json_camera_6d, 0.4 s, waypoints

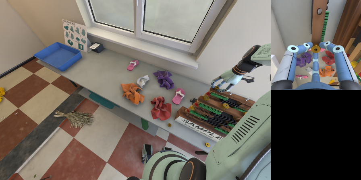R 555 -17 633, 0 55 83, -80 50 -33, 24, tips 0 -19 148, 16 10 147, -19 10 147. Base. Camera 774, 0 -55 -84
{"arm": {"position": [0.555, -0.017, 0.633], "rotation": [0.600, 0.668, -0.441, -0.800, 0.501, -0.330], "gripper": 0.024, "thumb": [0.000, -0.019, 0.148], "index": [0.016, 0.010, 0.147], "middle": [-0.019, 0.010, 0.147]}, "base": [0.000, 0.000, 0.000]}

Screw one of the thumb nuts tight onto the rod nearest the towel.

{"arm": {"position": [0.555, -0.018, 0.633], "rotation": [0.412, 0.761, -0.501, -0.911, 0.342, -0.230], "gripper": 0.008, "thumb": [0.000, -0.013, 0.144], "index": [0.010, 0.005, 0.143], "middle": [-0.009, 0.006, 0.143]}, "base": [0.000, 0.000, 0.000]}
